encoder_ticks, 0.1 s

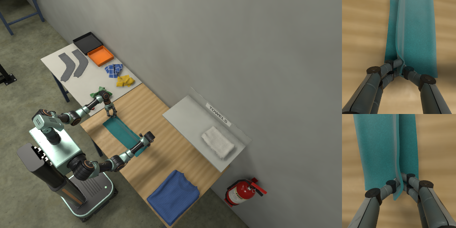R joints 33 2 65 14 -105 0, 565 -210 38, -11 20 -97, 99 3 -10, 0, tips 0 -4 146, 12 6 148, -12 6 147. L joints 29 7 69 34 -102 6, 553 189 39, -7 -46 -88, -99 -4 10, 0, tips 0 8 146, 12 -1 146, -12 0 146. Torso joints 751. Base. Camera 58 -807 1944, 41 30 -86, 71 -69 10
2427,2075,2793,2207,856,2050,0,0,-4,146,12,6,148,-12,6,147,2375,2131,2829,2440,893,2112,0,0,8,146,12,-1,146,-12,0,146,751,0,0,2048

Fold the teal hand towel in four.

2419,2073,2800,2200,884,2045,0,0,31,120,12,-22,130,-12,-22,130,2368,2123,2840,2413,913,2103,0,0,-26,122,12,23,131,-12,25,130,751,0,0,2048
